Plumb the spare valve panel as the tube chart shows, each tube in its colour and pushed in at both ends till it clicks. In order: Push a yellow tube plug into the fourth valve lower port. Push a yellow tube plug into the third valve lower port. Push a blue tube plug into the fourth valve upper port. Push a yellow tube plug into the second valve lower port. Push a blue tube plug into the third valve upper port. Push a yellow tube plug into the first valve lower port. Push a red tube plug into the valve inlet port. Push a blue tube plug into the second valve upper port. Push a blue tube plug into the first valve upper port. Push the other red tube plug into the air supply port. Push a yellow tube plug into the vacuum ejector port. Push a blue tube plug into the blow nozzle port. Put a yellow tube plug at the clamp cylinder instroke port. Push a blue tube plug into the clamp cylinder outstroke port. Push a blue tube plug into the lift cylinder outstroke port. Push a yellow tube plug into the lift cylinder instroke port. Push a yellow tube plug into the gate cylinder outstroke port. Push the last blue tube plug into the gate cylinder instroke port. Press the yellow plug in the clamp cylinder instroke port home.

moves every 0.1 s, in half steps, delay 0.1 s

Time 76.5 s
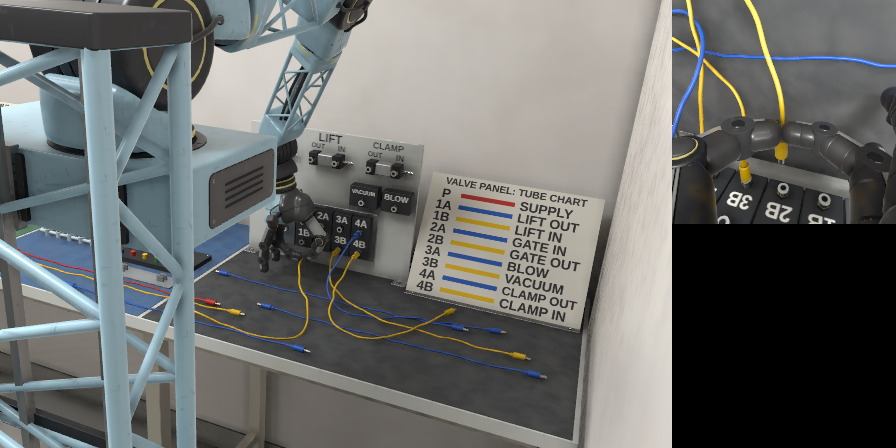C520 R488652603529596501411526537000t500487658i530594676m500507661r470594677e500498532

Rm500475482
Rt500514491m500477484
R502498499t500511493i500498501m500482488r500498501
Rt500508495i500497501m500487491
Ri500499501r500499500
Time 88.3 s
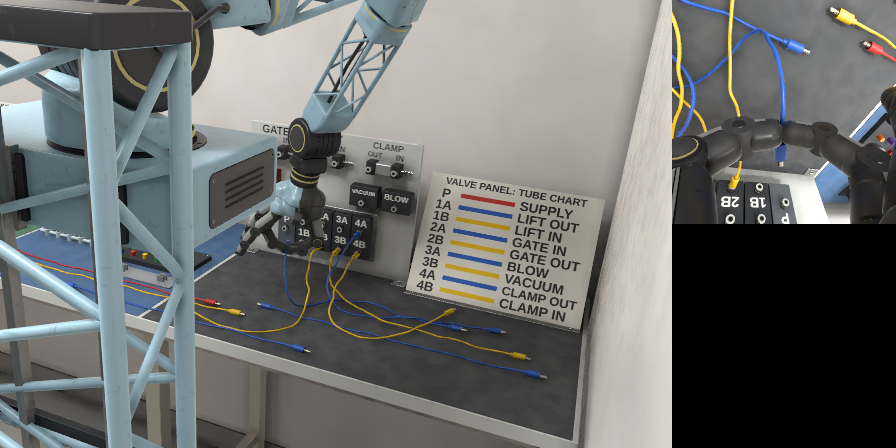C520 R481637580482597517402481504000t500488658i530595676m500507660r470595676e531478507

R583498574497550503500e515528496
R569502572497538503500
R553508569500524502500
R537512560500512500500
R525512549
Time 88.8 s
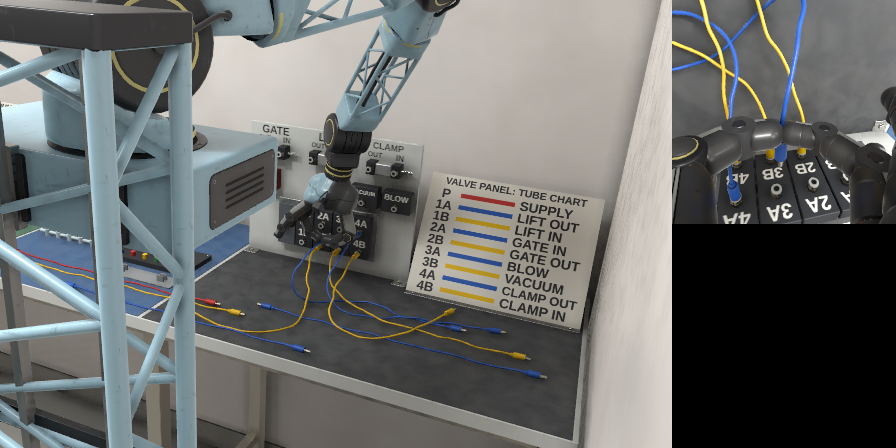C520 R499638598485597520410478537000t500488658i530595676m500507660r470595676e535487506

R511506530t500514491m500478485
R505502512502500499500t500511493i500498501m500482488r500498501
Rt500508496i500496501m500488493r500497501
Ri500498501r500498501
Ri500501500r500501500
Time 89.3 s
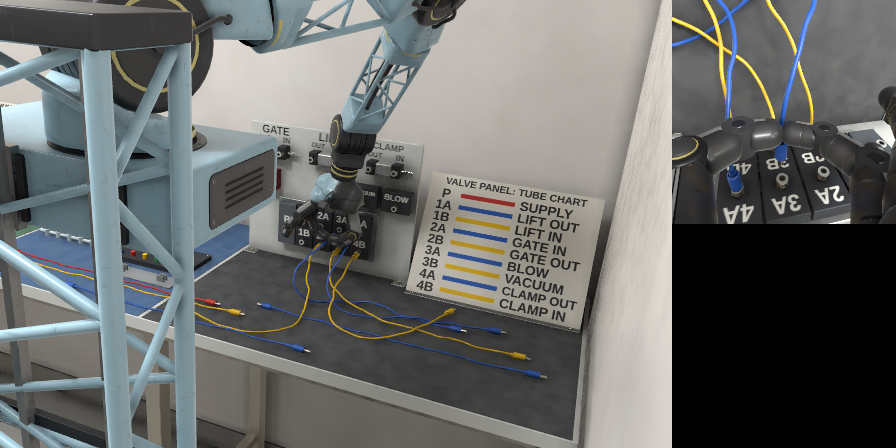C520 R502639603486597521410479538000t500487659i530592677m500507661r470593677e535492508

Rt500508495i500502499
Rm500487492
R498498501498502493500i500501499
R499498504494500484500
R496498509486498472500t500509494m500486491e430474551
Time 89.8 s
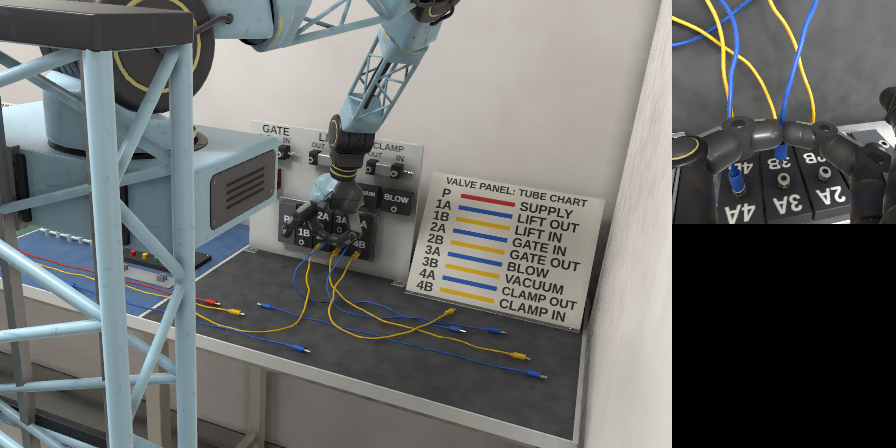C520 R502639603489597520410481538000t500487659i530594676m500507661r470594677e533491509

R496498509482498463500t500508495m500487492e408478566
R497498512480500456500t500511493m500484489e387480573
R499496514480500454500t500512492m500482487
R500496516482500463500t500513491m500479485
R503496515490500475500t500515490m500477484
